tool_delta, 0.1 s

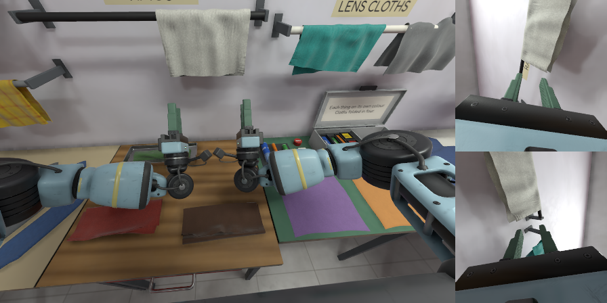R 51 222 407, -4 -71 70, 5 -71 -71, 34. L -149 224 387, -6 -70 71, -7 71 70, 37. Base. Head -5 45. Camera 1315, 0 71 71, 100 0 0

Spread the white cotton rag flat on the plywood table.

R500500500 L500500500 B508500500
